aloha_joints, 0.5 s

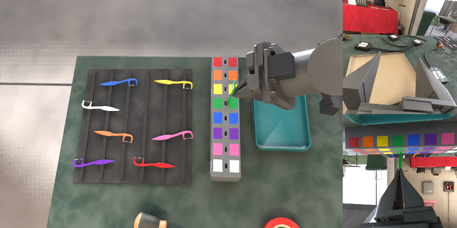R joints 34 -45 153 26 127 19, 286 -257 90, 81 -18 -56, 10 98 -17, 2. L joints -70 13 147 71 9 37, 270 371 135, 89 -45 -9, -46 -89 -3, 75. Camera 386 -32 582, 3 -38 -93, -100 7 -6
[-1.214, 0.220, 2.568, 1.242, 0.150, 0.644, 1.00, 0.596, -0.787, 2.674, 0.460, 2.222, 0.331, 0.03]

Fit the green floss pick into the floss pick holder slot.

[-1.214, 0.220, 2.568, 1.242, 0.150, 0.644, 1.00, 0.592, -0.802, 2.672, 0.462, 2.212, 0.335, 0.00]
